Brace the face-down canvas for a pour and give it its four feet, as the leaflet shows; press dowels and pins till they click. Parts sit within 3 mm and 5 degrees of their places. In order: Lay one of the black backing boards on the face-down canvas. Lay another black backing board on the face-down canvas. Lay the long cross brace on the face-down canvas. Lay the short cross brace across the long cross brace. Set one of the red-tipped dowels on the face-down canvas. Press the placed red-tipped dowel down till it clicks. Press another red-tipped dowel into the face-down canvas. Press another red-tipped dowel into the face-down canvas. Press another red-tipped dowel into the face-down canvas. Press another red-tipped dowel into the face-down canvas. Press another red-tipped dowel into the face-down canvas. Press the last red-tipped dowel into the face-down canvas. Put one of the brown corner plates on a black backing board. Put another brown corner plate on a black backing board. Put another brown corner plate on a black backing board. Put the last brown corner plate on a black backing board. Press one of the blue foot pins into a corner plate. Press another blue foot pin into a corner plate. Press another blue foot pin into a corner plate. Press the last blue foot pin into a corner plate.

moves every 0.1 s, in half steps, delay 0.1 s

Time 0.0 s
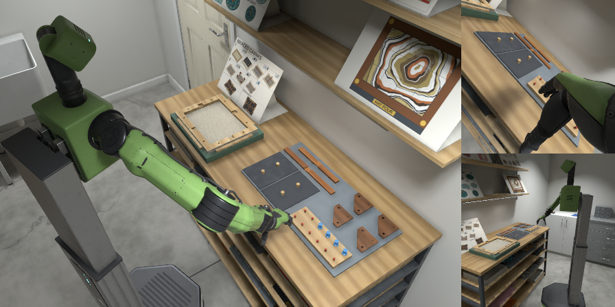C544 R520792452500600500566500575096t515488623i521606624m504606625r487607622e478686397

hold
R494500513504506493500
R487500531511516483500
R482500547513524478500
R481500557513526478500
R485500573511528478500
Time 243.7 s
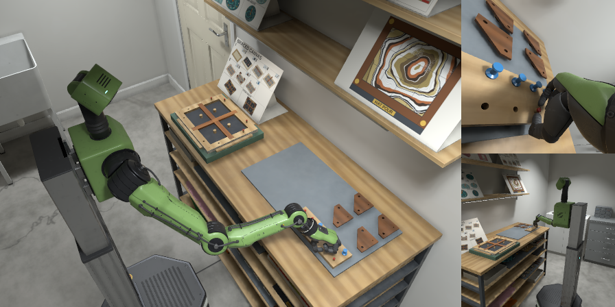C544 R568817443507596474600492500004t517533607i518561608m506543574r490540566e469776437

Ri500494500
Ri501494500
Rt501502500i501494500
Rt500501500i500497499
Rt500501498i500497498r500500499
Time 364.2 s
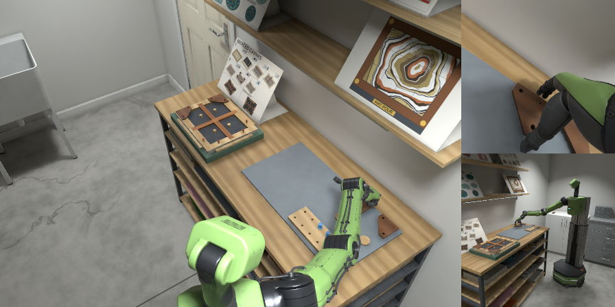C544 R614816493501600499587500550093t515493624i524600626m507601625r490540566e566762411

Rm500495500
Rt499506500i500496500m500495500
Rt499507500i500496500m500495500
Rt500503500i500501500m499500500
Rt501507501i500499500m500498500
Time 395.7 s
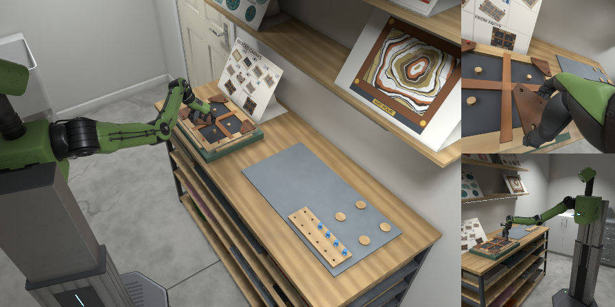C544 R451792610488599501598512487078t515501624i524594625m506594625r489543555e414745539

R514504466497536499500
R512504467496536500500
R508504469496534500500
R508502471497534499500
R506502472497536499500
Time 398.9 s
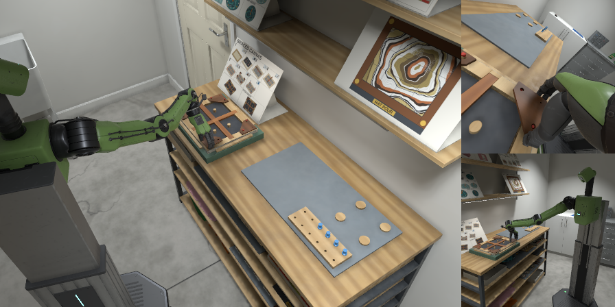C544 R455803589501600503550502414078t515501624i524594625m506594625r489543555e412742542

R500508500
R498506501
R498502501500500500500
R500502500
R500502500
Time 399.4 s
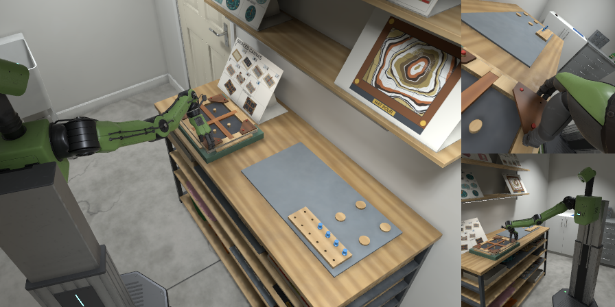C544 R455804589501600504550503414078t515501624i524594625m506594625r489543555e412742542

R500502500500500500500
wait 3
Rt500506500i499497500m501497500
Rt499500500i500499500m500499500
Rt500498500i500502500m500502500
Rt500497500i500503500m500503500
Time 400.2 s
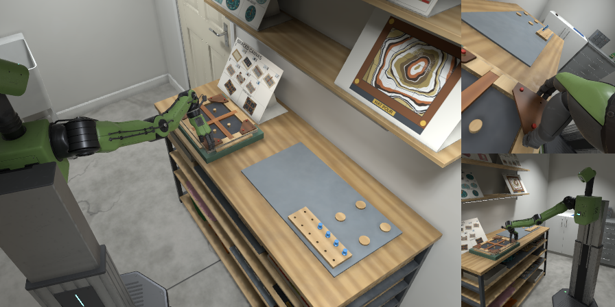C544 R455805589500600504550503414080t515500624i523595625m506595625r489543555e412742542

Rt500497500i500504500m500504500
Rt500494500i500505500m500506500r500499503
Rm500503500r500499505
Rr501499505
Rr501499505
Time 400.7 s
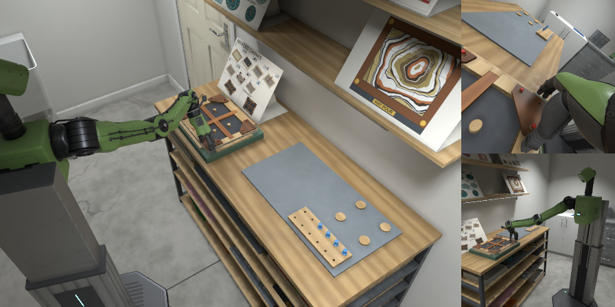C544 R455804589500600504550503414094t515492624i524602625m506601625r489542560e412742542

Ri500499501r500499505
R498496501r500499505
R498488501r500499503
R500484500
R500486500
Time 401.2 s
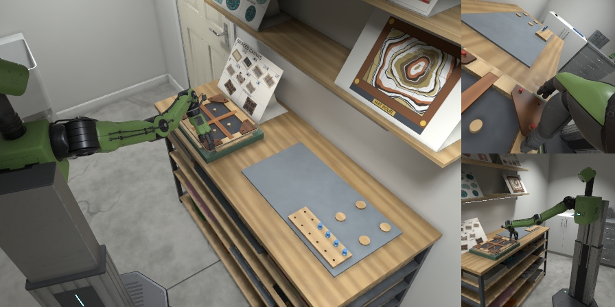C544 R454802589501600503550503414093t515492624i524601626m506601625r490540566e412742542

R499492498500500500500
hold
R500498500500500500500
hold
hold
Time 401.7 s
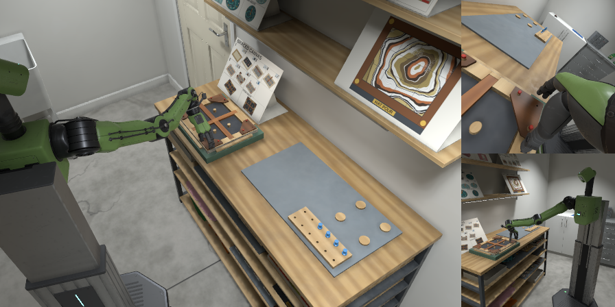C544 R455801589501600503550502414093t515492624i524601626m506601625r490540566e413742542

R500488500t500510501i500493500m500492500
R498476501498498501500t500513501i500490500m500488500
R500470504497494506500t500512500i500491499m500488500
R500470509497488511500t500509499i500491499m500488500
R501480515500476509500t500509500i500490500m500488500
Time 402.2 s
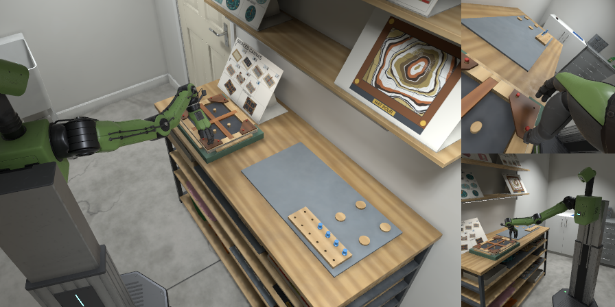C544 R454796590496600501554503416066t515506625i523589625m506587625r490540566e414740543

R500490522503468505500t500511500i500488500m500488500
R500496522505464504500t500511500i500488500m500488500
R499498523505464504500t500509500i500488500m500489500
R497498524502464504500t500509500i500495500m500495500
R495498525504464503500t500503500i500495500m500497500
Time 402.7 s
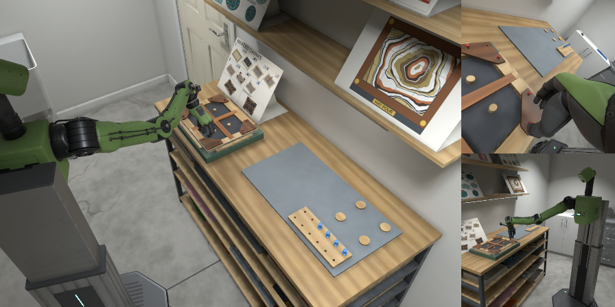C544 R454794595492600502576508436036t515520625i523572626m506570626r490540566e415742541

R493500526504464503500t500504500i500497500
R492498527503464501500t500502499m500497499
R489498526503464501500t500507498i500496499m500496498r500500498
R489500526503464501500t500501500i500499500m501500500r500500501
R488500529503464501500m500501501r500500501
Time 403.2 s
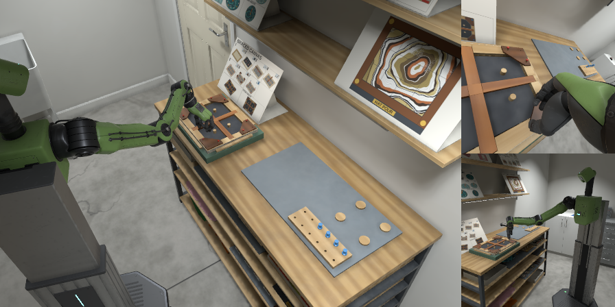C544 R452794603490599500595510469024t515527623i523567625m506566624r490540565e415745538

R487500527502464499500t500498501m500502501
R484500526502464499500
R482500530502464499500
R480500531504464498500
R480500531503464496500
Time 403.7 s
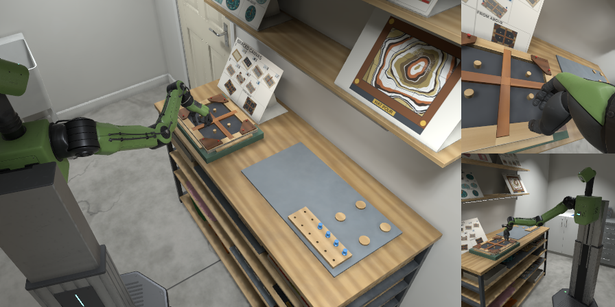C544 R448794610490600498600510500028t515525624i523568626m506568625r490540566e414747537

R479498529501464497500
R477498530501466497500
R474500532503466496500
R472500533503464496500
R471500531502464495500
